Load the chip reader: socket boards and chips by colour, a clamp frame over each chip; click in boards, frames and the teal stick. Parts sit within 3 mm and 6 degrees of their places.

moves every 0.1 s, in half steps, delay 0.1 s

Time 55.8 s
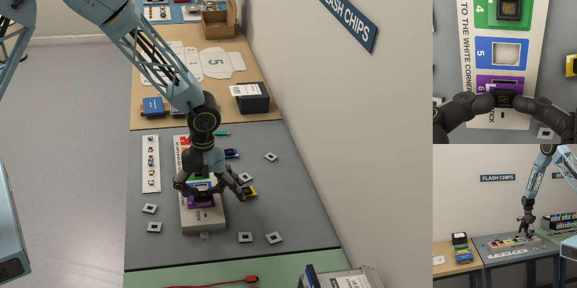C538 R495706455500600500599500514022t500475658i530611668m500520660r470606671e424547438

R500514500t500502499i500502498m500497499
R502516500502500502500t500501500i500501499m500499500
R502510500t500499500i500501500m500501500
hold
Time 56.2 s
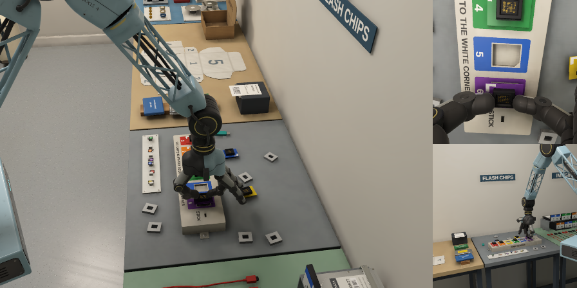C538 R495709455499600502599501514022t500475658i530608670m500520660r470606671e426548438

Rt500498500m500502500
Rt500497500i500506496m500504500r500505497
Rt500494500i500510493m500507500r500512492
R500502500t500496500i500511492r500514490
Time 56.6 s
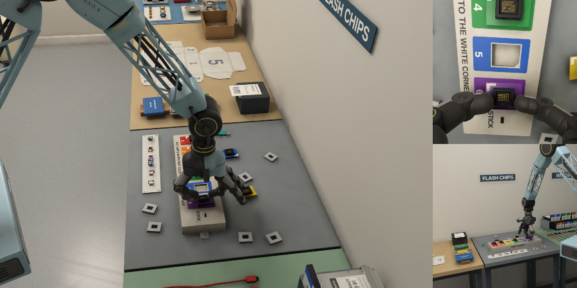C538 R495709455499600502599501514027t500473658i530613667m500523660r470608669e426549438

R500502500498500500500r500512491
R500508500i500506495r500508493
R500516500498500498500r500505496
R500520498498500498500i500503497r500503497
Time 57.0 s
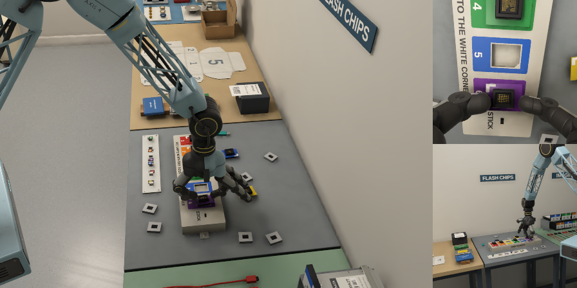C538 R495711455500600501599500514035t500469658i530623658m500528660r470623658e427550439

R500520498
R498524498
R500530498m500502503
Rt500499502
